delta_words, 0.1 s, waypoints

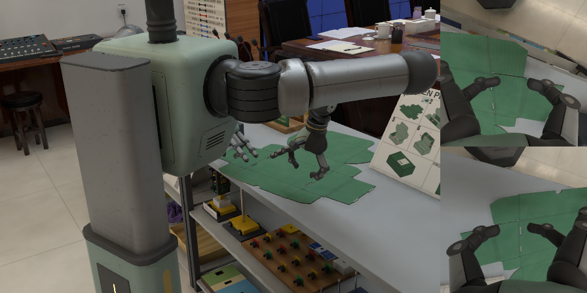R 201 654 1338, -21 97 13, -68 -24 69, 43, tips 0 -31 129, 23 103 129, 0 29 130, -23 103 129. L -14 701 1593, 10 99 -10, -69 14 71, 42, tips 0 31 129, 23 -103 129, 0 -29 130, -23 -103 129. Base. Camera 738, -3 38 92, 100 7 0

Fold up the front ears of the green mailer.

R right 22 down 5 near 4 tipnear 2 cw 1 tipright 5 close 1t500500500i500499500m500499500r500499500 L right 0 tipaway 0 open 1t500501500i500501500m500500501r500501500 B500500500
